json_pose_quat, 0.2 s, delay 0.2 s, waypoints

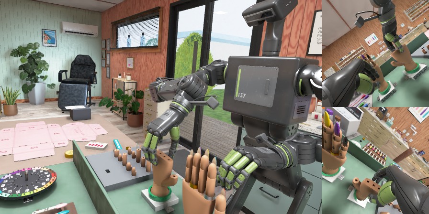R 530 19 954, 2 2 -100, 100 -4 2, 38, tips 14 20 124, 24 73 125, 6 73 125, -10 40 61, -22 40 56. L 451 177 940, 63 -19 -75, -72 21 -66, 8, tips 15 -36 124, 21 -58 125, 4 -58 125, -12 -58 122, -28 -60 109. Camera 858 461 1218, -57 -80 -21, -82 57 6
{"right": {"position": [0.530, 0.019, 0.954], "rotation": [0.000, 0.722, 0.692, 0.012], "gripper": 0.038, "thumb": [0.014, 0.020, 0.124], "index": [0.024, 0.073, 0.125], "middle": [0.006, 0.073, 0.125], "ring": [-0.010, 0.040, 0.061], "little": [-0.022, 0.040, 0.056]}, "left": {"position": [0.451, 0.177, 0.940], "rotation": [0.210, -0.560, 0.749, -0.285], "gripper": 0.008, "thumb": [0.015, -0.036, 0.124], "index": [0.021, -0.058, 0.125], "middle": [0.004, -0.058, 0.125], "ring": [-0.012, -0.058, 0.122], "little": [-0.028, -0.060, 0.109]}}

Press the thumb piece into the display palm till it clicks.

{"right": {"position": [0.529, 0.020, 0.957], "rotation": [0.001, 0.722, 0.692, 0.012], "gripper": 0.037, "ring": [-0.010, 0.040, 0.065], "little": [-0.022, 0.040, 0.058]}, "left": {"position": [0.452, 0.177, 0.940], "rotation": [0.207, -0.562, 0.751, -0.278], "thumb": [0.015, -0.035, 0.124], "index": [0.021, -0.059, 0.125], "middle": [0.004, -0.058, 0.126], "ring": [-0.012, -0.059, 0.122]}}
